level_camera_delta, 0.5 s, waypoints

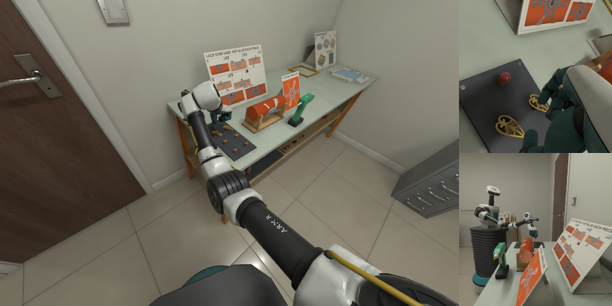R -21 439 571, 4 100 -1, 38 -1 93, 22, tips 17 21 106, 17 72 108, 6 43 74, -10 40 66, -22 39 60. Base. Camera 502, 5 74 67, 100 -6 0

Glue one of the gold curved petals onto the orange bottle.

R490518495497498498501t500500500i500500500m500500500r500500500l501500500 B500500500
